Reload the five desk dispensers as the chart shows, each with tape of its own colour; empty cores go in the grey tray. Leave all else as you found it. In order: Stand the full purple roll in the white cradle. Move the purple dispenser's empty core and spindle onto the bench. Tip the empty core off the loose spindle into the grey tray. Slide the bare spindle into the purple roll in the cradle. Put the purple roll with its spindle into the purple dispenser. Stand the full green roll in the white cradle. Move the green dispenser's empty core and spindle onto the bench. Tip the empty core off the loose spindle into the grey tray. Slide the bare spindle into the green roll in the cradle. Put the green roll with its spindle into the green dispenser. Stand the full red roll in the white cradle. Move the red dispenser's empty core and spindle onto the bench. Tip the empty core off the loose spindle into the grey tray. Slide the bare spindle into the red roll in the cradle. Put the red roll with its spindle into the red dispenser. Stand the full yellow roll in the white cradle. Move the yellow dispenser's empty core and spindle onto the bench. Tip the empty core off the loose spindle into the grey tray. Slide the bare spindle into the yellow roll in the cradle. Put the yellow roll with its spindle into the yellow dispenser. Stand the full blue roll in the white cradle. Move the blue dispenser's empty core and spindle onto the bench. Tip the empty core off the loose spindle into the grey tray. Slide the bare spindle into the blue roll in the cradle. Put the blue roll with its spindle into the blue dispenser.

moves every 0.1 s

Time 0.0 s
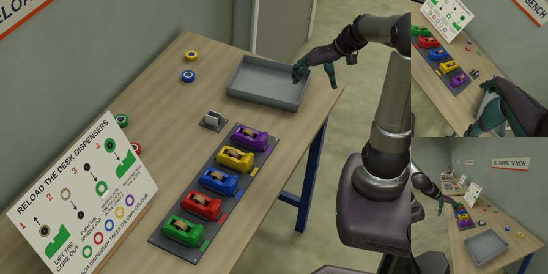C546 R579799598500600500403500523096t515488623i521606624m504606625r487607622l472604602e611700522

hold
B502503497
B507511491
B514523482
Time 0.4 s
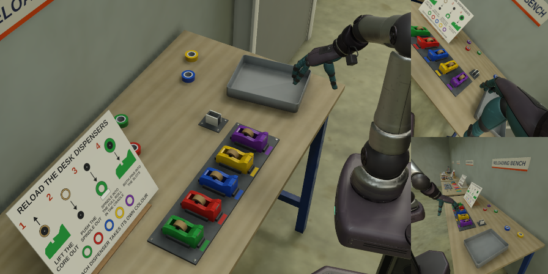C546 R579800597500600500403500524096t515488623i521606624m504606625r487607622l472604602e610700521

B521534473
B527543465
B531549460
B533553456
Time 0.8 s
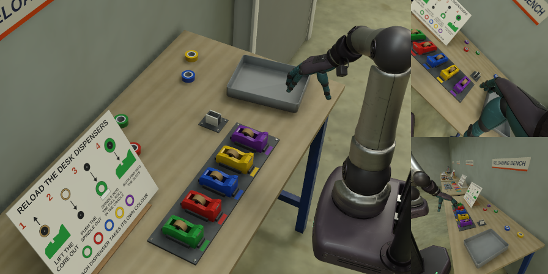C546 R573799587500600500406500533096t515488623i521606624m504606625r487607622l472604602e597700508

B534554455
R500500500 B534553456
B532549459
B528543464
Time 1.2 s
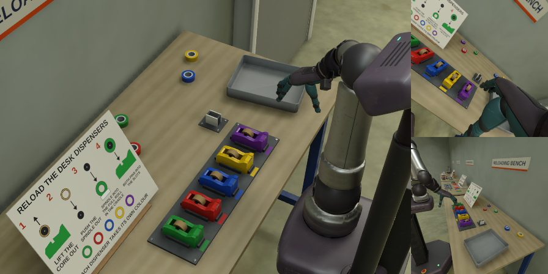C546 R563799574500600500411500546096t515488623i521606624m504606625r487607622l472604602e578700494

B522535471
B515525479
B508514489
hold
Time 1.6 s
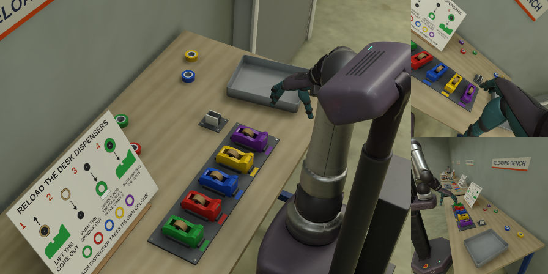C546 R559799570500600500414500550096t515488623i521606624m504606625r487607622l472604602e567700488

hold
hold
hold
hold
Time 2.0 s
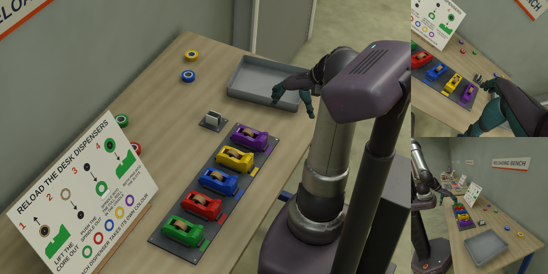C546 R559800570500600500414500550096t515488623i521606624m504606625r487607622l472604602e568700488

hold
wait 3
Re499503498
R500499500e499506496
Re498509494
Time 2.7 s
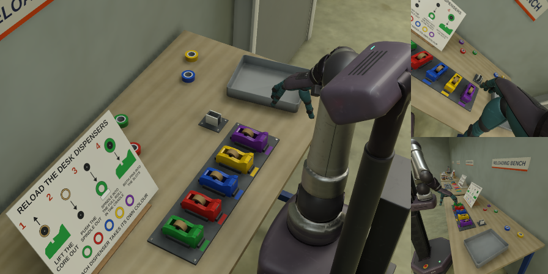C546 R559800570500600500414500550096t515488623i521606624m504606625r487607622l472604602e567700488

Re498512492
Re498514491
Re498517490
Re497519490
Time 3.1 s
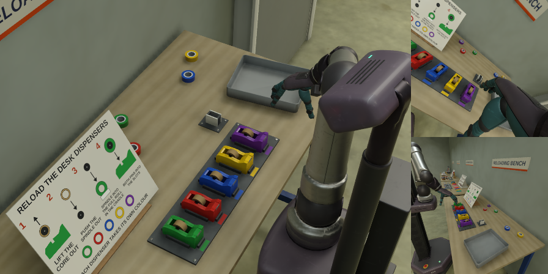C546 R559799570500600500414500550096t515488623i521606624m504606625r487607622l472604602e567705485

R500499499e497521489
R500499499e497523489
Re497524489
Re498525490
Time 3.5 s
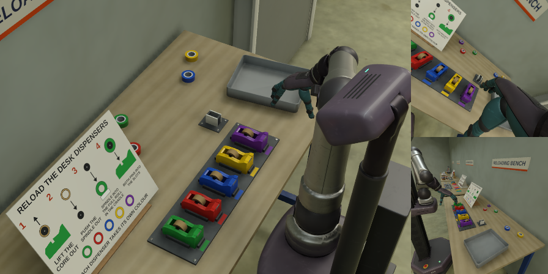C546 R559799570500600500414500550096t515488623i521606624m504606625r487607622l472604602e566713481

Re498525491
Re498525492
Re498525493
Re498525493
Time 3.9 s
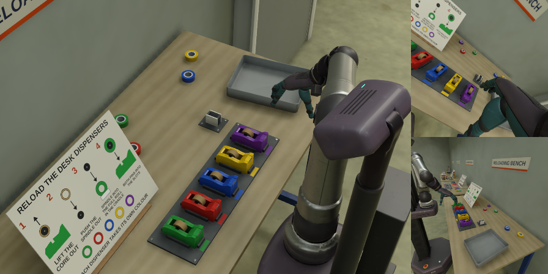C546 R559799570500600500414500550096t515488623i521606624m504606625r487607622l472604602e565722478

Re498525494
Re499525494
Re499525495
Re499525496
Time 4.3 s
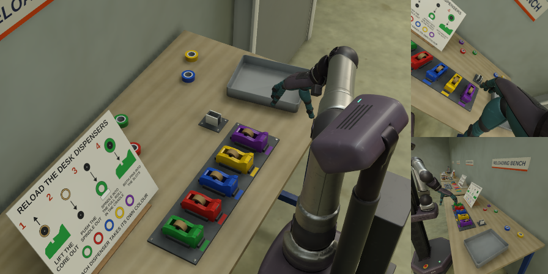C546 R559799570500600500414500550096t515488623i521606624m504606625r487607622l472604602e564730476

Re499525496
R501500500e499525497
Re499522498
R500501500e500517499
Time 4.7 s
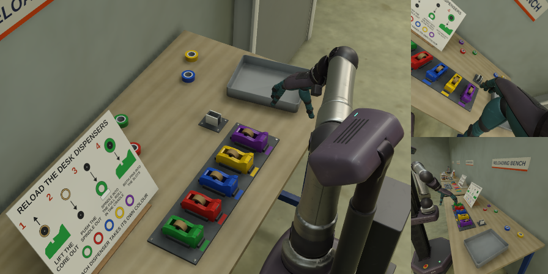C546 R559799570500600500414500550096t515488623i521606624m504606625r487607622l472604602e564739475

R500501500e500513499
Re500509500
hold
hold
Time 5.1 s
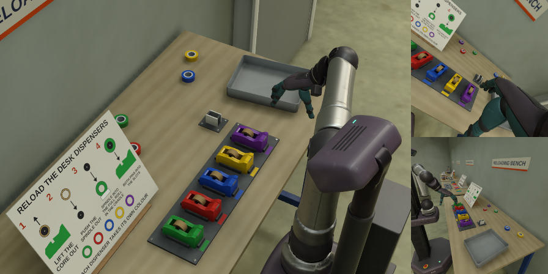C546 R559799570500600500414500550096t515488623i521606624m504606625r487607622l472604602e564743474

hold
hold
Ri499500500m500495500r500499500
Ri497500500m500471496r500482501l500495503
Ri495500500m501446477r501452490l503467506
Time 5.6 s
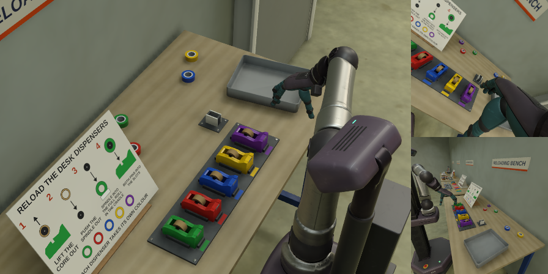C546 R559799570500600500414500550094t515488623i519606624m504588624r487596623l472601604e564743474

Ri495500500m502447460r502437461l507440489
Rm502468455r502455449l507442460
Rm501489470r502481459l502469454
Rr501497482l501494468
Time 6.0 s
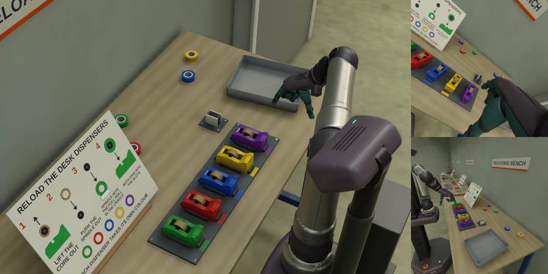C546 R559799570500600500414500550072t515488623i515605624m506544576r490540572l478538566e564743474

Rr500500496l501501491
Rr500500495l501500496
Rr500500498
Rr500500498l500500498
Rr500500499
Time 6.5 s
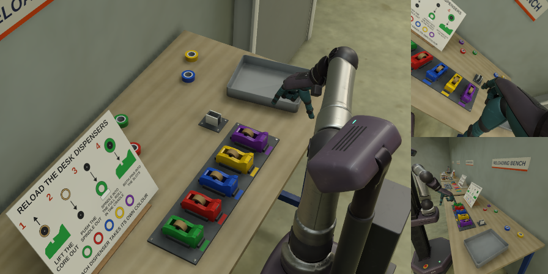C546 R559799570500600500414500550072t515488623i515605624m506544574r490540567l479539560e564743474

hold
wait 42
R486500501500499500500t500511502i500483502
R469500502501498500500
R451500503502497500500t500513501i500485501
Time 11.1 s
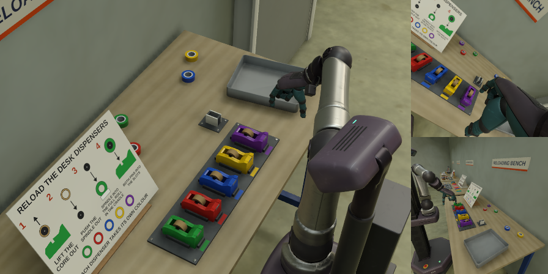C546 R555800571500600500413500550057t515496625i515592626m506544574r490540567l479539560e564743474

R440500503502496500500t500510500i500497500
R435499504502495501500t500506500i500501500
R433499504503494501500t500506501i500490500m500500499r500501498l500501499
R434500505504494501500t500502500i500498500m501500500r500501499l500501500
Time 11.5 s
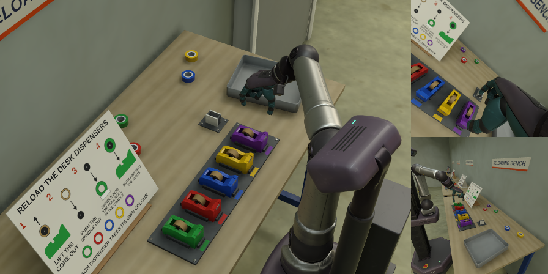C546 R531799573500600503410499544043t515506625i515584626m506544574r490540566l479539559e564743474

R433500504504493501500t500509500i500492500m500500499l500500499
R433500504504492501500t501523497i502481498m500500497r500500497l500500498
R433499504504492501500t500497500i500500499m500500501r500500501l500499500
R434500504504492502500t500493500i500508500m500500501r500500501
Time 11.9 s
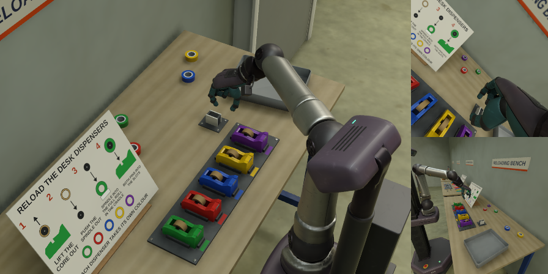C546 R507800574499600507406496535029t516516625i516575625m506543573r490540565l478539558e565743481

R434499504505492502500t499487500l500500502
R434500505505491502500
R434499507505491501500
R435500511505490501500l501500500
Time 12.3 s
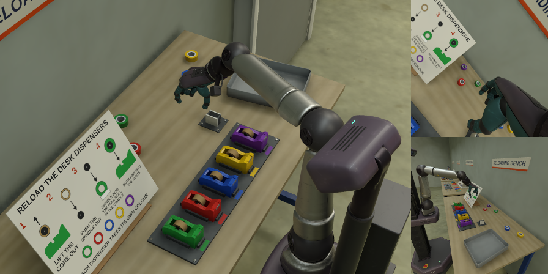C546 R484800577497599512403494525042t515508624i515586626m506544574r490540566l478539560e562744492

R436500515505490502500
R438500520506489502500
R440500524506488502500e473522551
R442499528507487502500
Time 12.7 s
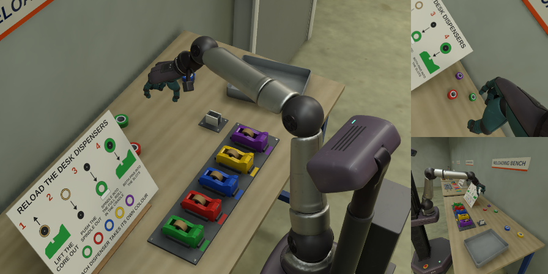C546 R461800585493598518401491510042t515507624i515586626m506544574r490540566l479539560e554749509

R443500531507486502500
R443499529507485502500
R441500524508485502500
R439500512508484502500
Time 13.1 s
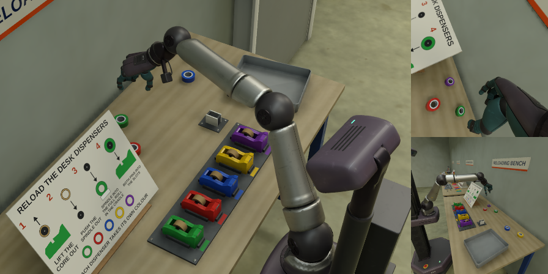C546 R443800594489597523401490494042t515507624i515586626m506544574r490540566l479539560e540762526

R439501498509483502500
R442504483509482503500
R448510473510481503500
R457522471510480503500
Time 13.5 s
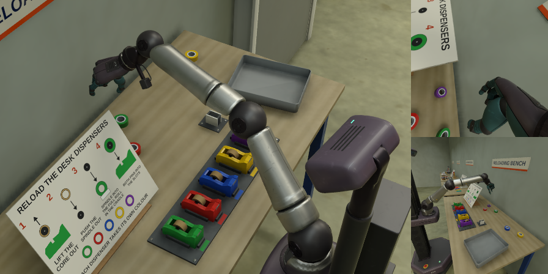C546 R422801591481593530405489472042t515507624i515586626m506544574r490540566l479539560e524774532

R467535475510479502500
R477548482510479502500
R484557487510479502500
R488562489510480503500
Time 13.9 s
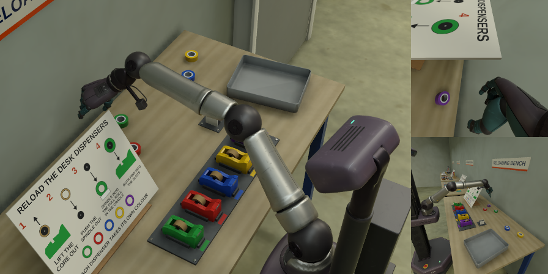C546 R411819584469588536417493445042t515507624i515586626m506544574r490540566l479539560e521779534

R489563490510480503500
R491560491509481502500
R492556493508482502500
R494546494506486501500
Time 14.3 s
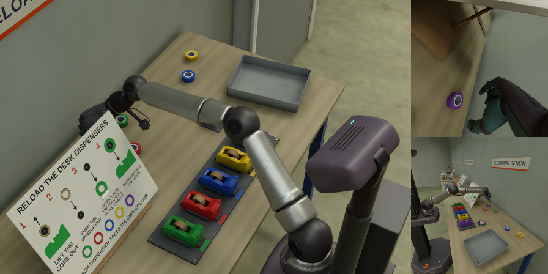C546 R407837581460584537430498429042t515507624i515586626m506544574r490540566l479539560e521786539

R496537496504491501500
R499526498
R501519499501498501500
R501511499
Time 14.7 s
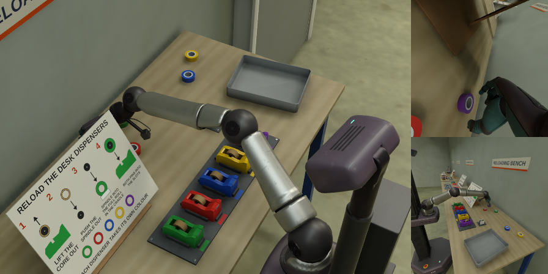C546 R406849580456582537436500423042t515507624i515586626m506544574r490540566l479539560e520791542

hold
hold
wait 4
R502499500
hold
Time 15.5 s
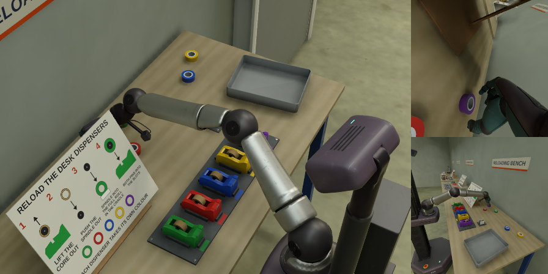C546 R406850580456582536436500423042t515507624i515586626m506544574r490540566l479539560e520791542

R502498499
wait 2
R501499500
R501500500
R501505498
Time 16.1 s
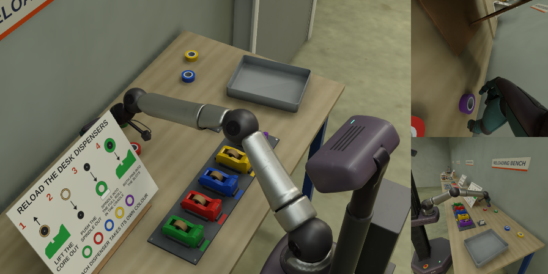C546 R406850580456582536436500423042t515507624i515586626m506544574r490540566l479539560e521791542

R501511497t500504500i499497500
R501514497i500497500
R501514498
R501512499t500504500i500496500
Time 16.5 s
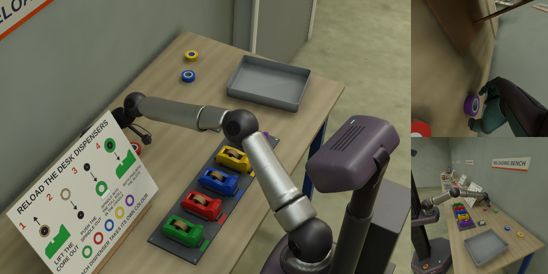C546 R406854579456582537436500423038t515511624i515583626m506544574r490540566l479539560e521792543

R501509499t500499500i500500499
Rt500505500i500495500m500500499r500500499l500500499
Rt500499500i500501500m500500501r500499500l500500499
Rm500500501r500499500l500500501
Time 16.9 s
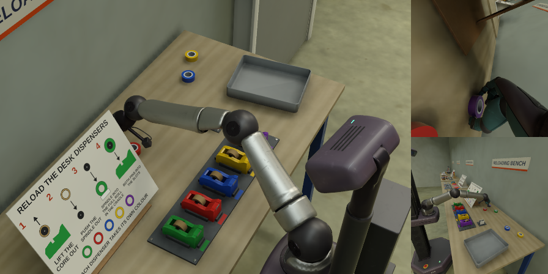C546 R406856579456582536436500423034t515513624i515580625m506544574r490540566l479539559e521793544

Rt501504500i500495500m500500501r500500501l500500501
Rt500505500i500495500
Ri500495500
Rt500501500
Rt500506499i500493499m500500498r500500498l500500499
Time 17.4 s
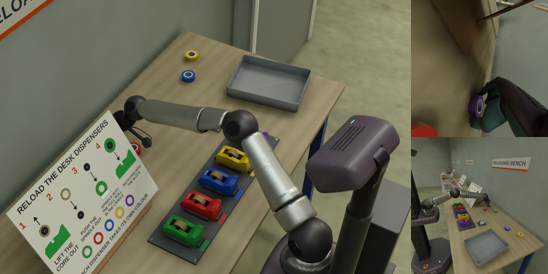C546 R406856579456582536436500423030t515515624i515578626m506544575r490540567l479539560e521793544

Rt501511499i501487498m500500497r500500497l501500497
Rt501515498i501485497m500500497
Rm500500497r500500497l501501497
Rt501516497i502485497m500500497r500500497l501500497
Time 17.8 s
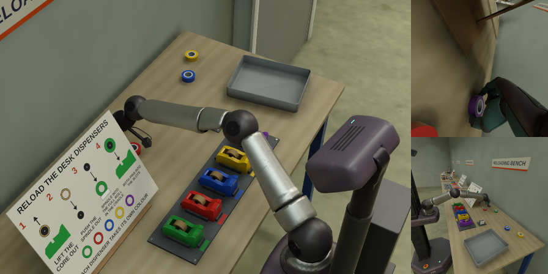C546 R406856579456582536436500423029t515516624i515575625m506544571r490540563l479539557e521793544

Rm500500497r500500497
Rm500500497r500500497l500500498
hold
Rt501515498m500500497r500500497l500500498
hold
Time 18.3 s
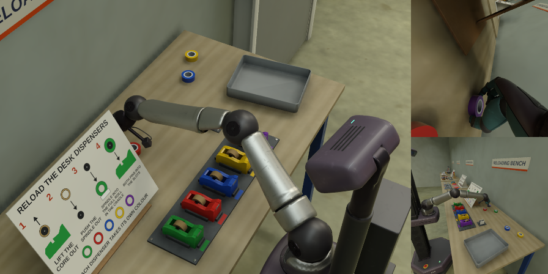C546 R406856579456582536436500423028t515516624i515575625m506544566r491540559l479539553e521793544

R503492501499501499500m500500497r500501498l500501498
R506481502497503499500
R513471506493506499500t501516498m500501498l500501499
R521470510488509498500m500501498r499501499l500501499
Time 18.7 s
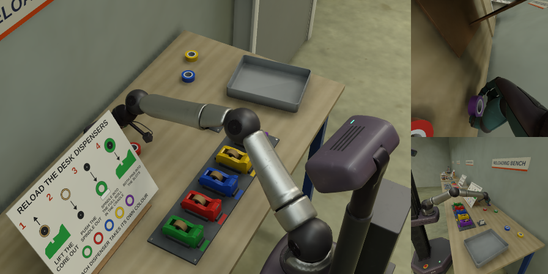C546 R409850580458584534433497426029t515516624i515575625m506544564r491541557l479541552e522790543

R528473515484512497500
R530475516483514497500
R531476516482514497500r500502499
R531476515482514497500
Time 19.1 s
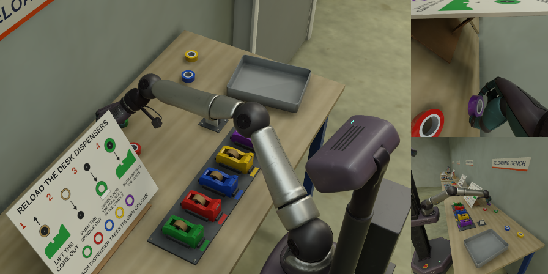C546 R419842586466591522421485440029t515516625i515575625m506545563r490542556l478541551e528786544

R532478517482514496500
R533481517482514496500
R534486518482514496500
R535490519482514497500
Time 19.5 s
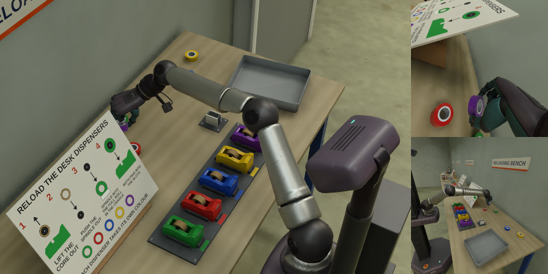C546 R429837590472596509413478456029t515516625i515575625m506545563r490543556l478541551e534784545

R536493519482514497500
R537496519482514497500
R537498519482514496500
R537499519482514496500
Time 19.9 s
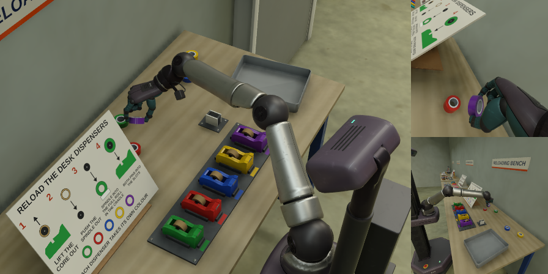C546 R444835597476597490406474480029t515516625i515575625m506545563r490543556l478541551e541783548

R537500519482514496500
R538500519482514497500
R538500519482514497500
R538500519482515497500
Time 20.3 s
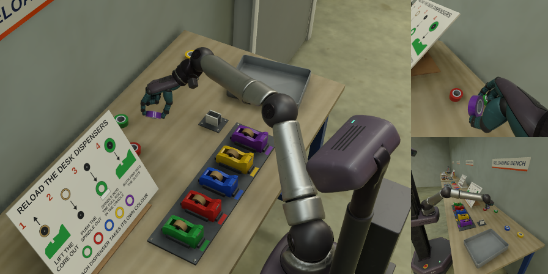C546 R455835603476594475403475499029t515516625i515575625m506545563r490543556l478541551e547784550

R538500519482514496500
R538500519482514496500
R539500519482514496500
R539500518482514497500
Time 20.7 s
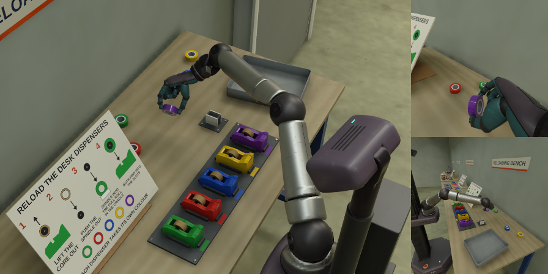C546 R468835609475588459404482521029t515516625i515575625m506545563r490543556l478541551e553786552

R539500518482514497500
R538501518482514497500
R536501517483513496500
R533500516485512497500
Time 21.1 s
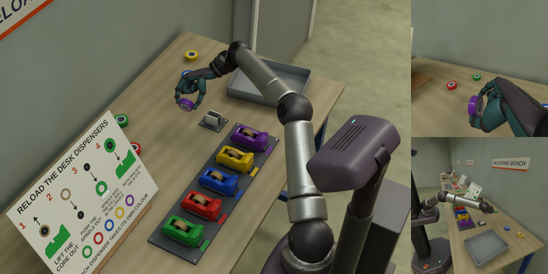C546 R483835616469577444409493542029t515516625i515575625m506545563r490543556l478541551e559789555

R527500512488510497500
R520500508491507498500
R512499504494504499500
R506499502
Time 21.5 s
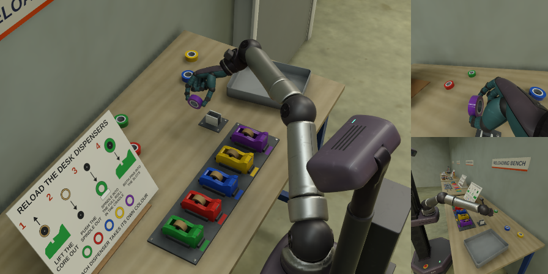C546 R489835619466572439413500549029t515516625i515575625m506545563r490543556l478541551e561791556

hold
Rt502516497i501486498
hold
hold
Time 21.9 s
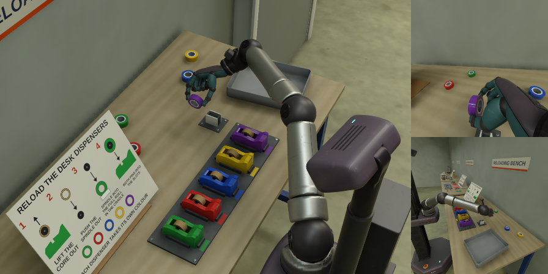C546 R489835619465571439413500550028t515517624i515576625m506545563r490543556l478541551e561792556

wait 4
R500499498
hold
hold
hold
R512500498
R524502498
